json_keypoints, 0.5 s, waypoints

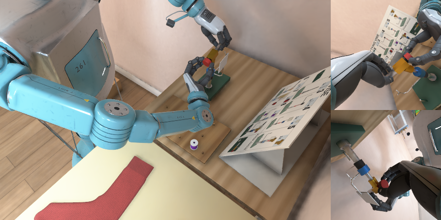R 516 148 957, 35 90 27, -92 38 -6, 22, tips 16 29 124, 24 64 125, 6 67 125. L 545 220 990, 33 21 -92, -87 44 -21, 12, tips 16 -32 124, 25 -59 126, 7 -59 126. Base. Camera 607 -470 1507, -24 56 -79, 95 31 -7
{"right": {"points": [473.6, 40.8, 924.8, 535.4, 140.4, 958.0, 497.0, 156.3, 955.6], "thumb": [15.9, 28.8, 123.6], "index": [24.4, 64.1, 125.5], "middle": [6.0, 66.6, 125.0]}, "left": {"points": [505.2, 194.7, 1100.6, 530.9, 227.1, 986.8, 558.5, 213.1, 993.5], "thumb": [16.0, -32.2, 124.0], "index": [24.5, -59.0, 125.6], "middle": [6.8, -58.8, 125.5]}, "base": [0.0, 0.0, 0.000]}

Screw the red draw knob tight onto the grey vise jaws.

{"right": {"points": [473.4, 39.8, 926.4, 528.4, 142.4, 958.4, 503.3, 151.8, 960.1], "thumb": [15.7, 37.2, 121.8], "index": [23.2, 58.1, 123.4], "middle": [6.0, 60.1, 122.9]}, "left": {"points": [505.1, 194.3, 1099.8, 535.9, 224.0, 987.3, 553.3, 215.1, 991.5], "thumb": [19.6, -50.2, 118.0], "index": [22.5, -49.5, 122.3], "middle": [5.6, -50.4, 121.7]}, "base": [0.1, 0.0, 0.000]}
